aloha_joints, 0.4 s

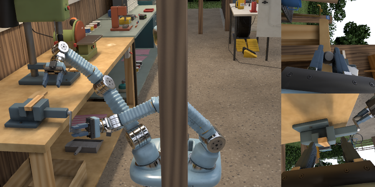R joints -34 -27 -46 43 -16 100 -40, 214 -607 1032, 79 1 -62, -1 100 0, 62. L joints -63 51 9 81 -142 46 34, 424 -429 879, 73 -67 13, -18 0 98, 26. Torso joints 234. Camera 1903 157 1636, -92 -17 -35, -16 99 -4
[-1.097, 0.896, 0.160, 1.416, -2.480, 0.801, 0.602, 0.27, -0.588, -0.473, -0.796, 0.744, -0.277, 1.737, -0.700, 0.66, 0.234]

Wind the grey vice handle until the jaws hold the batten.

[-1.088, 0.895, 0.157, 1.387, -2.454, 0.775, 0.578, 0.00, -0.582, -0.475, -0.790, 0.749, -0.276, 1.735, -0.699, 0.66, 0.235]
